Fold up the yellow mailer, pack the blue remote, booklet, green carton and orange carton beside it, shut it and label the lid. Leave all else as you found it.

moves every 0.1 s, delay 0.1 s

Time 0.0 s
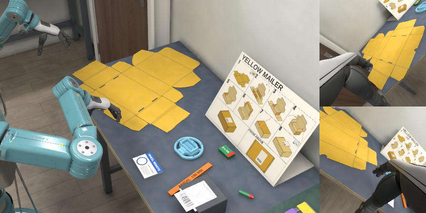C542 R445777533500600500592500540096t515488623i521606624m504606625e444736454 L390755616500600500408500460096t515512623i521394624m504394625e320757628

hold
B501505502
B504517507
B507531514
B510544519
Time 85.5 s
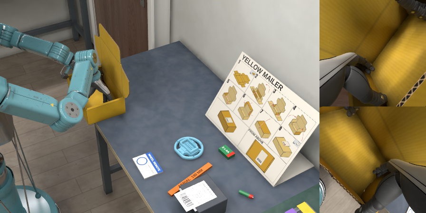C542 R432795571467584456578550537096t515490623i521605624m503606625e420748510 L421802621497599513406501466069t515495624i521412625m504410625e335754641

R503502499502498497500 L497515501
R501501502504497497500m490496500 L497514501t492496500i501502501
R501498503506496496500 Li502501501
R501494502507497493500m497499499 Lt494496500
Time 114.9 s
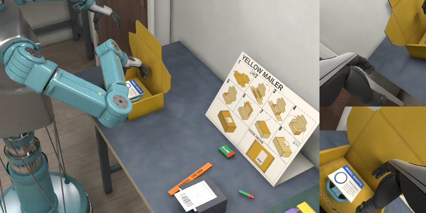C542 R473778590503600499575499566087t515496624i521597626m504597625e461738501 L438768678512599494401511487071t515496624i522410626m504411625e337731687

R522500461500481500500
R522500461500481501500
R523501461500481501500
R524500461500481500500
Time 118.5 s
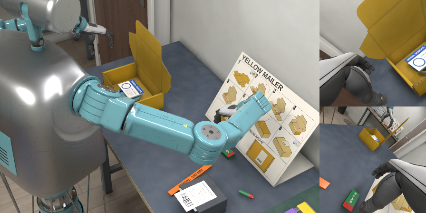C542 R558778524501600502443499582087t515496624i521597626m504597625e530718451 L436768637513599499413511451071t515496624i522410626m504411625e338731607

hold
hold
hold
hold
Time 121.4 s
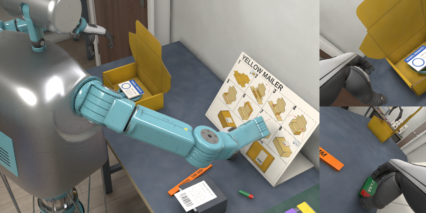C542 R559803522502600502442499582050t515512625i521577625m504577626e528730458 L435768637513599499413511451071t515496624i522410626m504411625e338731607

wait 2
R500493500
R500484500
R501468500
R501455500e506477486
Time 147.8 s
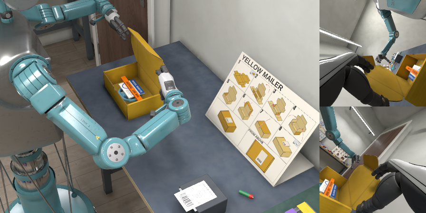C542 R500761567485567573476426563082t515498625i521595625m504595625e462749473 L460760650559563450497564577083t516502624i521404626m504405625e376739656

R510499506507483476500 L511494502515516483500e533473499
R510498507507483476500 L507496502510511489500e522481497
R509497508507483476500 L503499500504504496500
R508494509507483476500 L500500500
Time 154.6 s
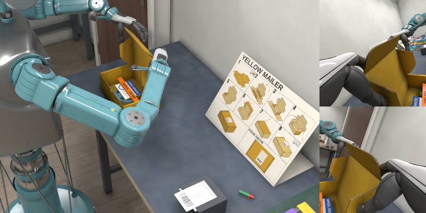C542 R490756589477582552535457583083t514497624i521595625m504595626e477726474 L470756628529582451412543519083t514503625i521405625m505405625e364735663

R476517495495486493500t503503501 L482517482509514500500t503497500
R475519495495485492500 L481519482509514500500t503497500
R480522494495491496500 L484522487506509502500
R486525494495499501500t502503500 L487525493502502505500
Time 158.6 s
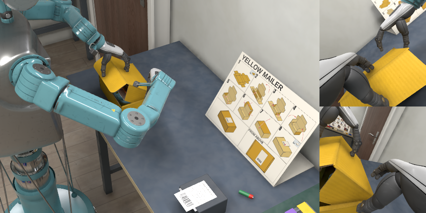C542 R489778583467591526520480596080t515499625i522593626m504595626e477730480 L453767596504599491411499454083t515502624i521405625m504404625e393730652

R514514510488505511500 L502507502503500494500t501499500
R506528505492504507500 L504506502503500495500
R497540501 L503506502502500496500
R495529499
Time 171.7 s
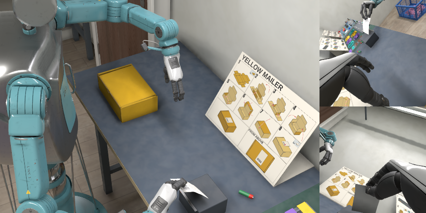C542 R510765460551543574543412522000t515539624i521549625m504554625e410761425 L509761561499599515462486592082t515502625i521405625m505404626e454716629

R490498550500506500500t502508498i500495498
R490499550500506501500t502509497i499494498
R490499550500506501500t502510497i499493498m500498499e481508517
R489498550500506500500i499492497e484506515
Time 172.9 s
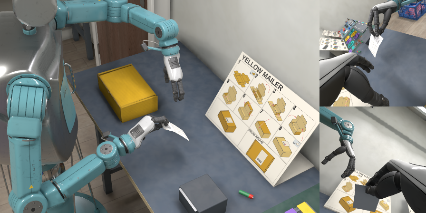C542 R498763522567546558550414510000t515540624i522549625m504554624e403770441 L509761561499599515462486592082t515502625i521405625m505404626e454716629

R490499551500506501500e508513538
R490498550500506501500
R490499550499506501500e509509542
R492499539499505501500e513504529
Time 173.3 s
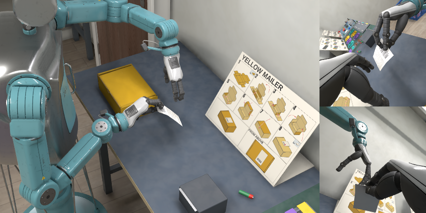C542 R494763546572548550552415506000t515540624i522549625m504554624e407775458 L509761561499599515462486592082t515502625i521405625m505404626e454716629

R496499519t503509497
Rt503510497i498493497
Rt503508497i499494497m500498499
Rt502507498i499495498m500499500
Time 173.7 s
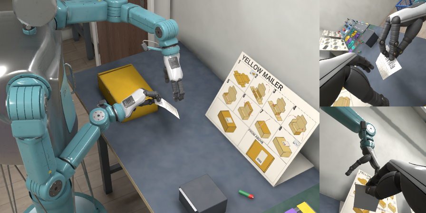C542 R493763548573548549553415505000t515540624i521550625m504554624e409775462 L509761561499599515462486592082t515502625i521405625m505404626e454716629

B499501504
B495504516
B490509533
B485513548
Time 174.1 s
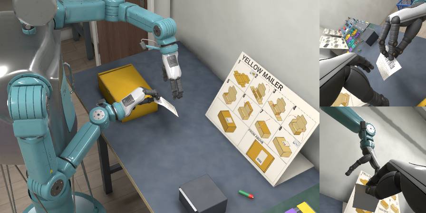C542 R488763558569548554552415509000t515540624i521550625m504554625e410775465 L503761572498599515456486589082t515502625i521405625m505404626e446716634

B481515558
B479516563
B480516563
B482515558
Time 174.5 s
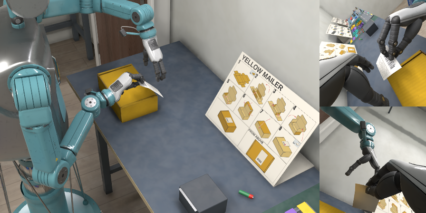C542 R472763580559548565550415518000t515540624i521550625m504554625e411775476 L484761596496599514441486580082t515502625i521405625m505404626e415716649

B485512548
Rm501498499 B489509535
B494505519
hold
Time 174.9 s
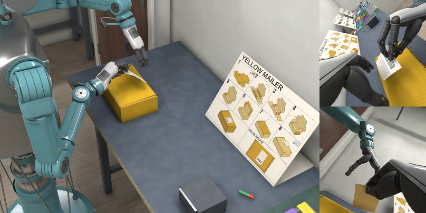C542 R460763593551548571547415523000t515540624i521550625m504554624e411775483 L470761611494599513433487573082t515502625i521405625m505404626e395716655

hold
hold
hold
hold
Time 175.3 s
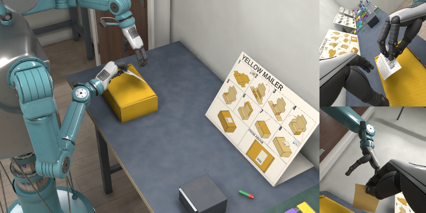C542 R460763593551548571548415523000t515540624i521550625m505554624e411775482 L471761610494599513433486573082t515502625i521405625m505404626e396716655

R501507501e507499498 L499511500
R502515501e512499497 L498521499
R497523498e506499494 L496526498
R490528495e498499491 L495525497
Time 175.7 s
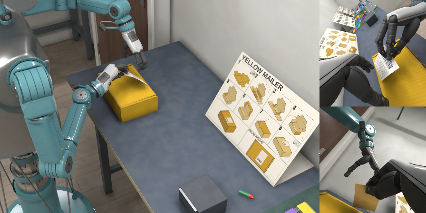C542 R459770592551548571547415523000t515540624i521550625m505554624e414775481 L469770610494599513433486573082t515502625i521405625m505404626e394719655

R486528493e494499491 L493524497
R488524493e490500493 L492524496
R493514496e492500496 L494522497
R497505499 L496520498
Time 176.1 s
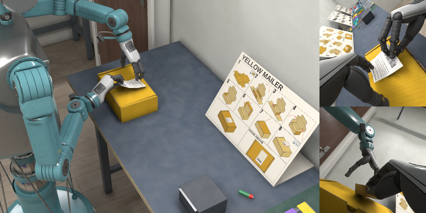C542 R455778590551548571547415523000t515540624i521550625m505554624e411774478 L467779609494599513433486573082t515502625i521405625m505404626e392724654

L498518499
L499515500
Rt503505498m499501500 L499514501m499499500
Rt503507498
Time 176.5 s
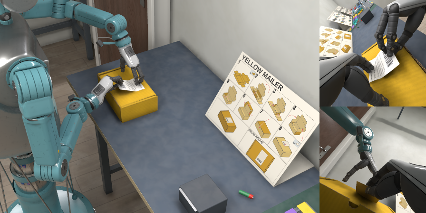C542 R455778590551548571547415523000t515539624i521550626m504553624e410774478 L467782608497599511433489573080t515502625i521407625m505408625e391726654

Rt503508498i499493498 L498512502i499497501m499496501
Rt503509497i499492497m500499500
Rt502507498i499494498m500499500 Lm499495500
Rt501503499i500499500 Li500496499
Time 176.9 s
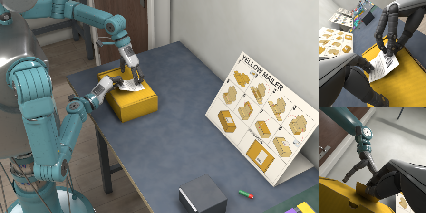C542 R455778590551548571547415523000t515538625i521549625m504553624e410774478 L467782608497599510433490573080t515502625i521407626m504406625e390727654

Rt500500499i500502501m500501500 Lm499496500
Rt500499500i500503501m500502500 Li500495499m500497500
Rt500498500i500503500m500503500 Li500495499
Rt501498500i500504500m500504500 Li500494499
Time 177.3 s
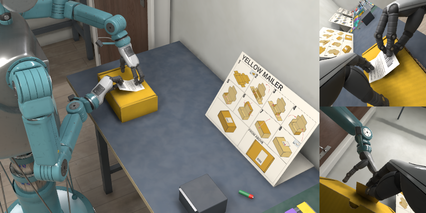C542 R455778590551548571547415523002t514537624i521551626m504555624e410774478 L467782608497599510433490573082t515502625i521406626m504404625e390727654

Rt501494500i500509501m500507501 Lm500498501
Rt501491500i500513500m500508501
Rt501492499i500507499m500505501
Rt501494499i501508499 Li499494499
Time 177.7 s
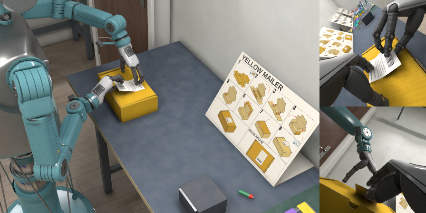C542 R455778590551548571547415523019t515528624i520559626m504563625e410774478 L467782608497599510433490573082t515502625i521406626m504404625e390727654

Ri501504499 Li499493499m500499501
hold
Rt501500500
Rt501501500
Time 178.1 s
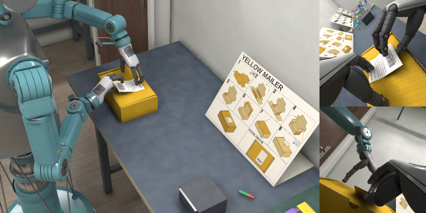C542 R455778590551548571547415523023t515526624i521563625m504563625e411774478 L467782608497599510433490573082t515502625i521405626m504404625e390727654

Rt501502500 Li500493499m500499502
Rt501503500
Lm500500502
Rt501502501 Li500502500
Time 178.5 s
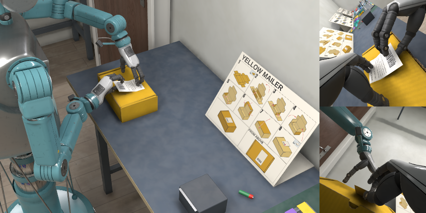C542 R455778590551548571547415523020t515528624i521563625m504563625e410774478 L467782608498599511433490573085t515502625i521399625m504406625e391727654

Rt501502501 Li500505501
Li500505501m499497502
hold
R502501502 Li500503500
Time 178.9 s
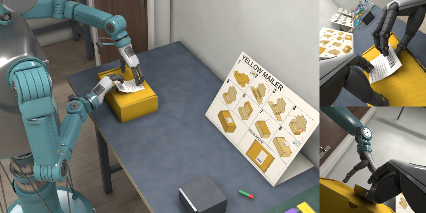C542 R455778590551548571547415523018t516530625i521563625m504563625e410774478 L467782608498599511433490573083t515502625i521403625m504406625e391727654

Li500503500
R502501502 Li500503500m500496502
hold
R501501501t500499500
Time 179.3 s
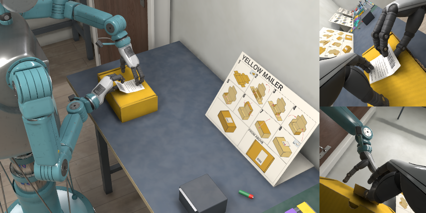C542 R455778590551548571547415523018t516530625i521563625m504563625e411774478 L467782608498599511433490573082t515502625i521405625m504406625e391727654

Rt499500499 Lm499495502
hold
Rt499501500
hold
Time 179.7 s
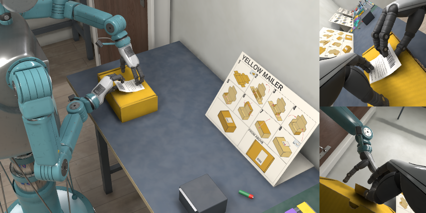C542 R455778590551548571547415523018t515530624i521563625m504563625e411774478 L467782608498599511433490573081t515502625i521406625m504405625e391727654

R499501499 Li500499500
R497501498 Lm499495501
R495501498
R495501498 Lm499494501
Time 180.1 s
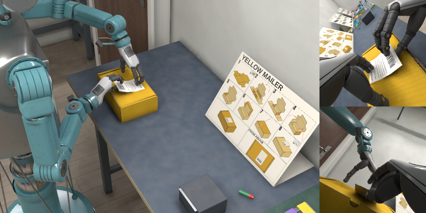C542 R453778590551548571547415523018t515531625i521563625m504563625e410774477 L467782608498599511433490573082t515502625i521405625m504405625e390727654

R496501497
R497501497
R498501499
hold
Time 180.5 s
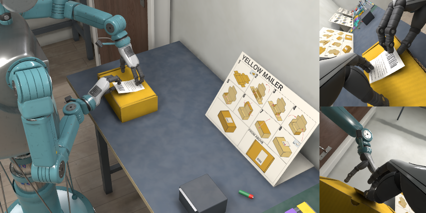C542 R452779589551548571547415523018t515531625i521563625m504563625e409774476 L467782608498599511433490573082t515502625i521405625m504405625e390727654

hold
hold
R498500484 Li501500501m499494502
R497499467 L498510502
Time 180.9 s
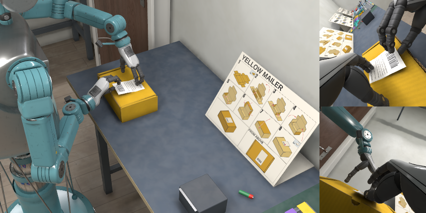C542 R451778586551548571547415523018t515531625i521563625m504563625e408774474 L467782608498599511433491573082t515502625i521404625m504405625e390727654

R507496459 L498500502
R520493459 L496492500
R526491459 L485491493m500497501
R526490458e521479461 L474495486i499500499m501503499
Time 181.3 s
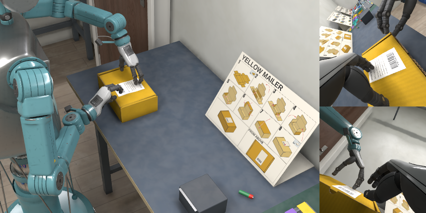C542 R459775566551548571548415523018t515531625i521563625m504563625e412768456 L462779606495599513433487573085t515502625i522405626m503399627e390725655

R524490458e522475461 L478506489m501505498
R524491461 L492515496
R516495476 L500512500
L500505501
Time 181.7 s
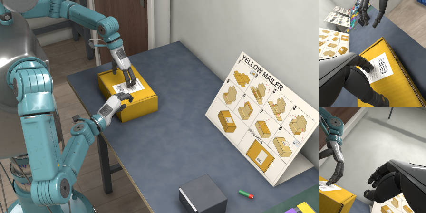C542 R467772553551548572548415523018t515531625i521563625m504563625e420758442 L458782604495599513433487573082t515502625i521405625m504405625e387727656

L499498502
L497491500m500499501
L485489492
L472495485
